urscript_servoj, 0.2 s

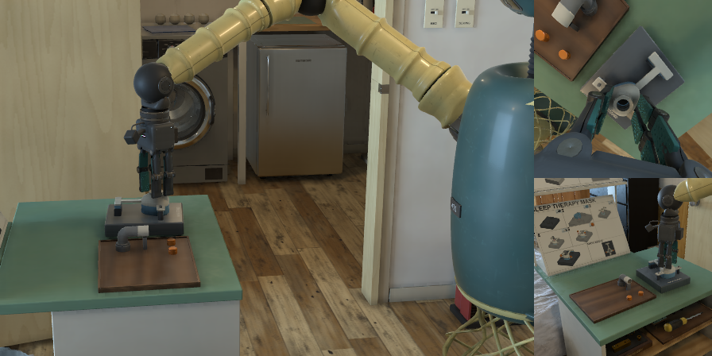R joints 131 28 39 90 -51 -66 8, 820 -198 95, 0 0 -100, 49 -87 0, 42. Torso joints 483. Camera 793 1699 683, -11 -95 -29, -99 11 1
servoj([2.2861, 0.4863, 0.6727, 1.5736, -0.8928, -1.1578, 0.1327])
rq_move(160)
set_torso([0.483])

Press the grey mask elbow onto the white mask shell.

servoj([2.2941, 0.4776, 0.6800, 1.5605, -0.8798, -1.1747, 0.1464])
